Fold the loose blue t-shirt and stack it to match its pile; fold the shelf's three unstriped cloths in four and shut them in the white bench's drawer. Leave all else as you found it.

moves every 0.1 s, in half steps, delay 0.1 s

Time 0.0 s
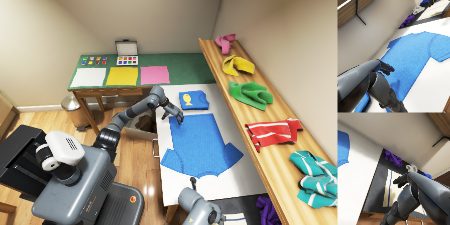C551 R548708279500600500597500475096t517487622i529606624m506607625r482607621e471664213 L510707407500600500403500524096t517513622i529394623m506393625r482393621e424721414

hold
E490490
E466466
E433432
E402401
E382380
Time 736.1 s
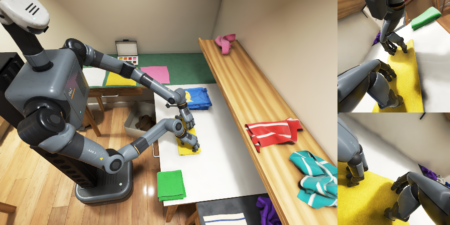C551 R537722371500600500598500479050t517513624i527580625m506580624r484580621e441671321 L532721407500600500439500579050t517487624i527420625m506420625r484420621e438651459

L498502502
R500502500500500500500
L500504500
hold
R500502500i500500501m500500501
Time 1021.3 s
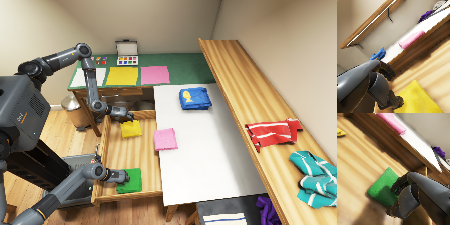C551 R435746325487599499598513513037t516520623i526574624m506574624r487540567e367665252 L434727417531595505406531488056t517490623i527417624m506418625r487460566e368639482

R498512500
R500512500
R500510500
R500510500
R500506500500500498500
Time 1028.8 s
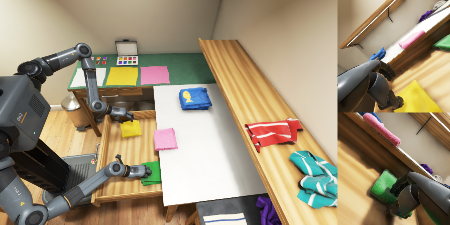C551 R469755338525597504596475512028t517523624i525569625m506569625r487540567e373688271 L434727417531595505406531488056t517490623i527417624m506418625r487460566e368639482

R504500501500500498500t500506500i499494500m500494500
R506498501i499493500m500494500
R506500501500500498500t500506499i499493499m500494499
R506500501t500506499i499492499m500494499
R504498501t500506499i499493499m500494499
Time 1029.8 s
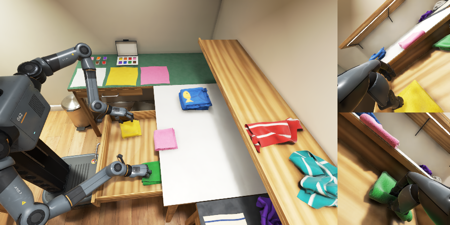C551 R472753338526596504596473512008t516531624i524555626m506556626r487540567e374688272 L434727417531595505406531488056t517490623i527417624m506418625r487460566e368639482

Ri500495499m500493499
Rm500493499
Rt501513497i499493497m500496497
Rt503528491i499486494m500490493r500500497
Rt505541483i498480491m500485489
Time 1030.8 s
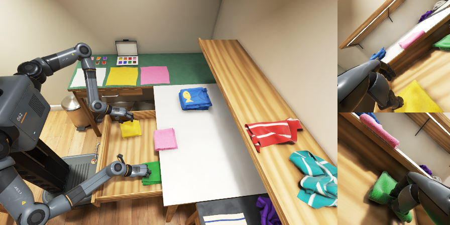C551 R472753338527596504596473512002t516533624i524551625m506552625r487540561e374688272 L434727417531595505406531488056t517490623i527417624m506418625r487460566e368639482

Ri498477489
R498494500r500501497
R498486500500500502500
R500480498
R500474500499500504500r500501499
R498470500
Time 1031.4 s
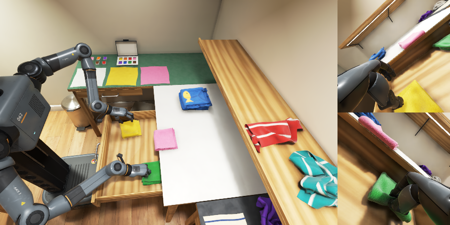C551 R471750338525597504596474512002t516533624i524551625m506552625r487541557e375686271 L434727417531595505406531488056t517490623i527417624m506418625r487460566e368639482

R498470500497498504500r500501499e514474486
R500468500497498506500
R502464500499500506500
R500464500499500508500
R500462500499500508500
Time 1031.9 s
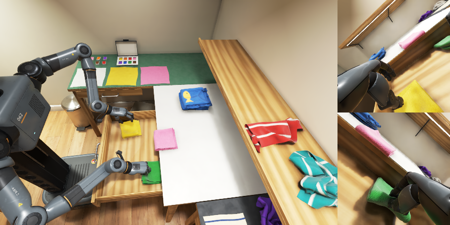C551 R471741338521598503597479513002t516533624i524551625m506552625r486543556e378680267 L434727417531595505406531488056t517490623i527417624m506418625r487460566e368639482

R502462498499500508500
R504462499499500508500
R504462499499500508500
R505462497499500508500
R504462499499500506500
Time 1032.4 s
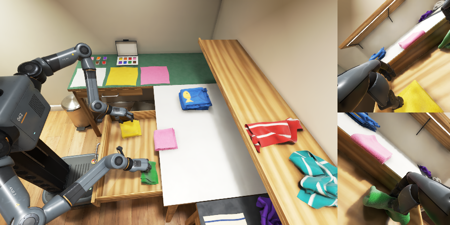C551 R472731337513599502598487513002t516533624i524551625m506552625r486543556e382673266 L434727417531595505406531488056t517490623i527417624m506418625r487460566e368639482

R505464497499500506500t506541480
R507466497499500506500
R511468495499500506500e514474498
R513470494499500506500m500481488
R513470494499500504500
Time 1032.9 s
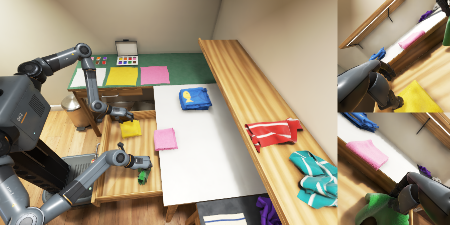C551 R474722336508600501599492513002t516533624i524551625m506552625r486543556e385667265 L434727417531595505406531488056t517490623i527417624m506418625r487460566e368639482

R513474496499500504500
R513478496499500504500
R513480496499500504500
R509482495
R505488497
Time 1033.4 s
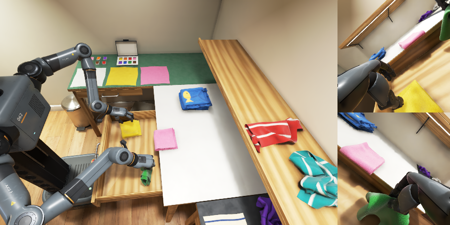C551 R477715335504600501599496513002t516533624i524550625m506552625r486543556e387664266 L434727417531595505406531488056t517490623i527417624m506418625r487460566e368639482

hold
R500500500
hold
hold
hold
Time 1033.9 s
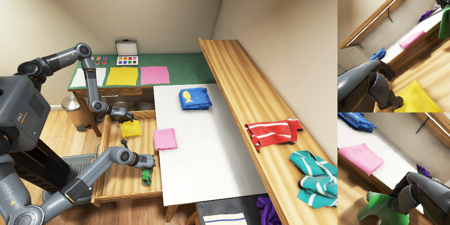C551 R477714335504600501599496513002t516533624i524550625m506552625r486543556e387664266 L434727417531595505406531488056t517490623i527417624m506418625r487460566e368639482

hold
hold
hold
hold
hold
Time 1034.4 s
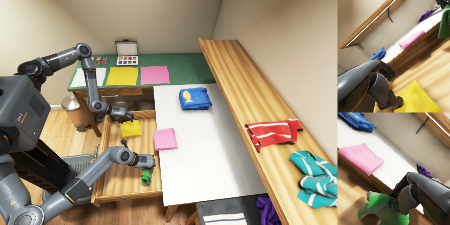C551 R477715335504600501599496513002t516533624i524550625m506552625r486543556e387664266 L434727417531595505406531488056t517490623i527417624m506418625r487460566e368639482

hold
hold
hold
hold
hold
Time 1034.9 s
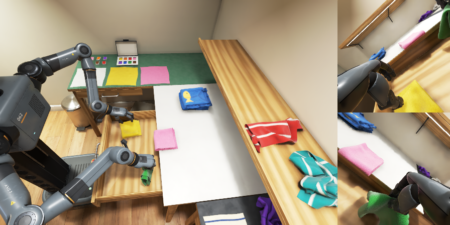C551 R477715335504600501599496513002t516533624i524550625m506552625r486543556e387664266 L434727417531595505406531488056t517490623i527417624m506418625r487460566e368639482

hold
hold
hold
hold
hold
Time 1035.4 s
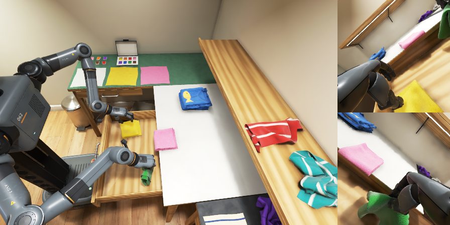C551 R477715335504600501599496513002t516533624i524550625m506552625r486543556e387664266 L434727417531595505406531488056t517490623i527417624m506418625r487460566e368639482

hold
hold
hold
hold
hold
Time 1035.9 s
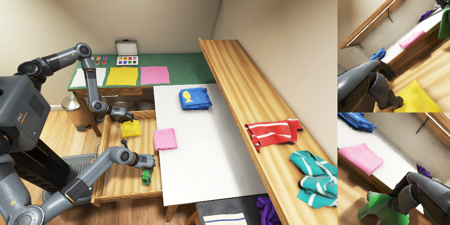C551 R477715335504600501599496513002t516533624i524550625m506552625r486543556e387664266 L434727417531595505406531488056t517490623i527417624m506418625r487460566e368639482

hold
hold
hold
hold
hold
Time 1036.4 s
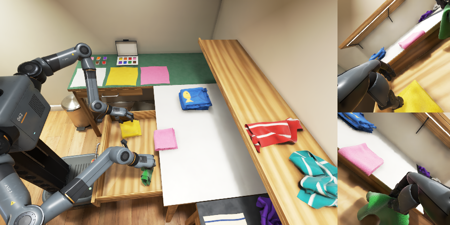C551 R477715335504600501599496513002t516533624i524550625m506552625r486543556e387664266 L434727417531595505406531488056t517490623i527417624m506418625r487460566e368639482

hold
hold
hold
hold
hold
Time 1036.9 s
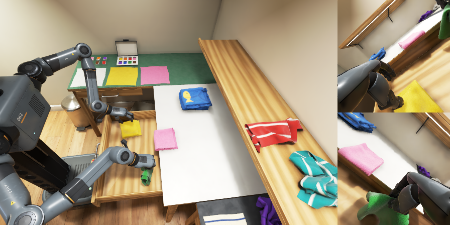C551 R477715335504600501599496513002t516533624i524550625m506552625r486543556e387664266 L434727417531595505406531488056t517490623i527417624m506418625r487460566e368639482

hold
hold
R490500499499500504500
R480500497499500506500
R474500496499500506500
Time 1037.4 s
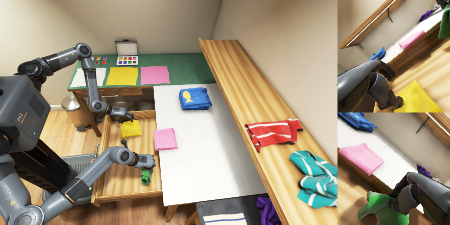C551 R476715334502600500599498513002t516533624i524550625m506552625r486543556e387663265 L434727417531595505406531488056t517490623i527417624m506418625r487460566e368639482

R472500496499500506500
R470500496499500508500m500481489
R467500493499500510500
R462500495499500510500
R460502494499500510500
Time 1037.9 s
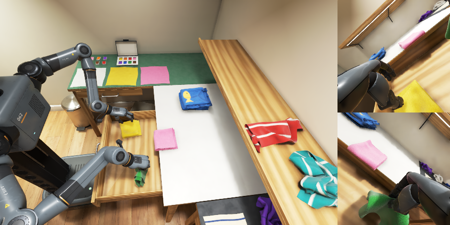C551 R467715333495600499599505513001t516532624i524550625m506551625r486543556e384661261 L434727417531595505406531488056t517490623i527417624m506418625r487460566e368639482

R460502494499500510500e490484486
R460502494498500512500
R458502494498500512500
R456504494499500510500
R452506493499500508500m500481489
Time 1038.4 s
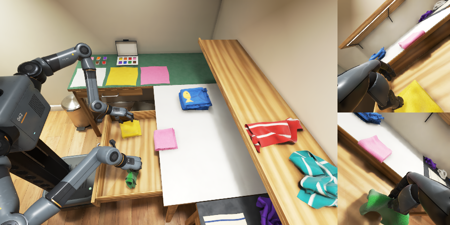C551 R456716331486599498598514513001t516532624i524550625m506551624r486543556e380658257 L434727417531595505406531488056t517490623i527417624m506418625r487460566e368639482

R450504493499498508500i498478489
R450506493499498508500
R454508494499500508500
R458512494499500508500
R462512495499500508500
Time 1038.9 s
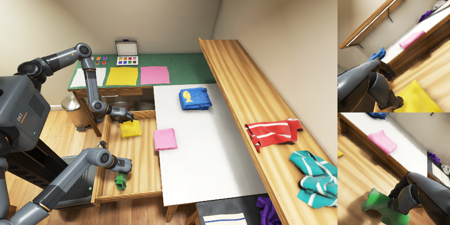C551 R442718329479598497597521513001t516532624i524550625m506550624r486543556e374655253 L434727417531595505406531488056t517490623i527417624m506418625r487460566e368639482

R468512495499500508500
R474512496499500508500
R480516497499500506500
R486520498499500506500
R490522499499500506500
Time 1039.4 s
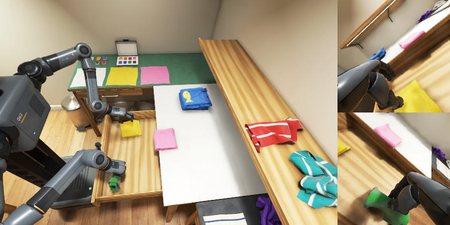C551 R435722328474596496595527513001t516532624i524549625m506550624r486543556e372655252 L434727417531595505406531488056t517490623i527417624m506418625r487460566e368639482

R494522499499500506500
R496514499
hold
hold
R500500500
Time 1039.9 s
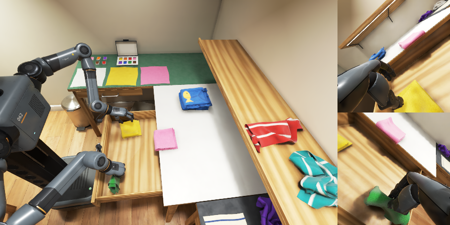C551 R433725328471595496595530513001t516532624i524549625m506550624r486543556e372656252 L434727417531595505406531488056t517490623i527417624m506418625r487460566e368639482

hold
hold
hold
hold
hold
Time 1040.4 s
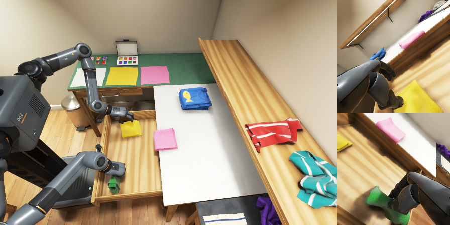C551 R433725328471595496595530513001t516532624i524549625m506550624r486543556e372656252 L434727417531595505406531488056t517490623i527417624m506418625r487460566e368639482

hold
hold
R506500501
R514500502
R516500502502500502500
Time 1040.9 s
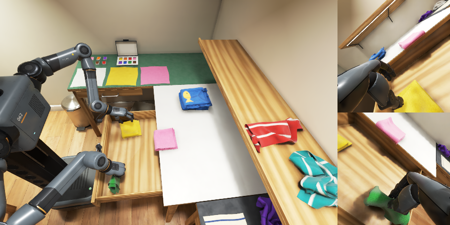C551 R434725328471595496595530513001t516532624i524549625m506550624r486543556e373657253 L434727417531595505406531488056t517490623i527417624m506418625r487460566e368639482

R518500503501500504500
R520500503e517500510
R520500505500500502500
R522500503500500502500
R524502503499500504500
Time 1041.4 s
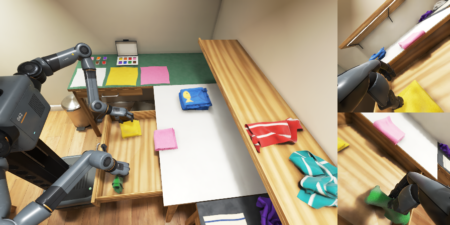C551 R439726329468595496594532513001t516532624i524549625m506550624r486543556e377658256 L434727417531595505406531488056t517490623i527417624m506418625r487460566e368639482

R524502503
R526502504500500502500
R528504502500500502500
R528506502500500502500t507543479
R526510504499500504500
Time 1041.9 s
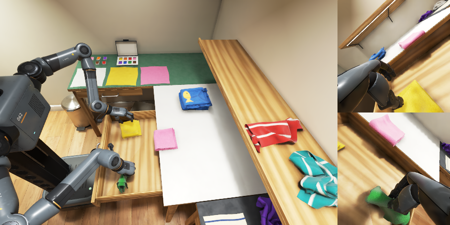C551 R447727329466594496593535513001t516532624i524549625m506550624r486543556e382661260 L434727417531595505406531488056t517490623i527417624m506418625r487460566e368639482

R528510504
R528510504500500502500
R526512504
R526514504
R526514504
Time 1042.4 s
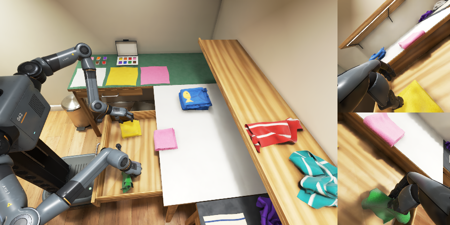C551 R454730331463593495592537513001t516532624i524549625m506550624r486543556e386664265 L434727417531595505406531488056t517490623i527417624m506418625r487460566e368639482

R526516504500502500500
R524518501
R522520503
R522520503
R520520503
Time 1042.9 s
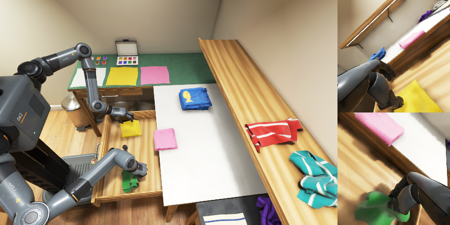C551 R461735331463593496592537512001t516532624i524549625m506550624r486543556e390667270 L434727417531595505406531488056t517490623i527417624m506418625r487460566e368639482

R518522503
R516522502500500498500
R514524502
R514524502
R512522502500500498500
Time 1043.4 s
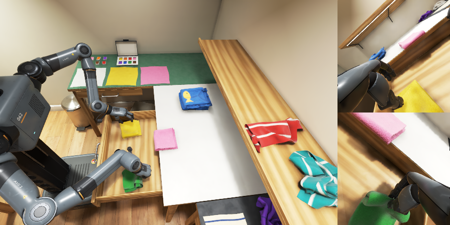C551 R466741332464593496592537512001t516532624i524549625m506550624r486543556e392670274 L434727417531595505406531488056t517490623i527417624m506418625r487460566e368639482

R510520501
R508522501500500498500
R508520501
R508520501500500498500
R508518501
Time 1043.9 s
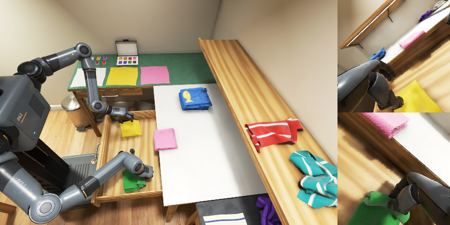C551 R469747332465594496593535512001t516532624i524549625m506550624r486543556e392673277 L434727417531595505406531488056t517490623i527417624m506418625r487460566e368639482

R506518501498500498500
R504516501
R502512500
R502506500
hold
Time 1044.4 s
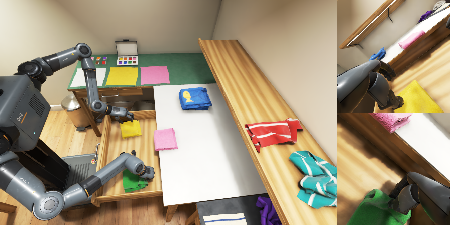C551 R470751333466594495593534512001t516532624i524549625m506550624r486543556e393674279 L434727417531595505406531488056t517490623i527417624m506418625r487460566e368639482

R500500500
hold
hold
R502500498501500496500
R504500499503500492500
R506498501503500490500
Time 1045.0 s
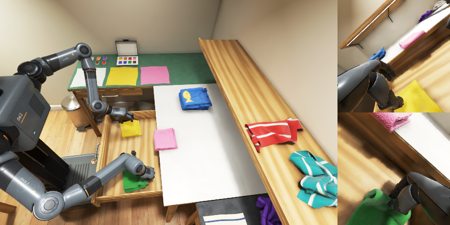C551 R471752333469595496594531513001t516532624i524549625m506550624r486543556e392675279 L434727417531595505406531488056t517490623i527417624m506418625r487460566e368639482

R506498501501500490500
R506500501501500490500e497496492
R504502499501498492500e497498493
Re498500498
R500500500
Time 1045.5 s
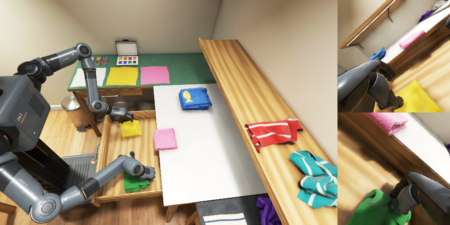C551 R472752333476597497596524514001t516532624i524550625m506551625r486543556e391674277 L434727417531595505406531488056t517490623i527417624m506418625r487460566e368639482

hold
R500500500
R500500500500502498500t506541481
R502500500501502494500t504529489i499491496m500492494r500499502
R506500501499500490500t502502498i501512501m500513499r500499505
R508500501500500486500t501482500i503528500m500526500r500498509
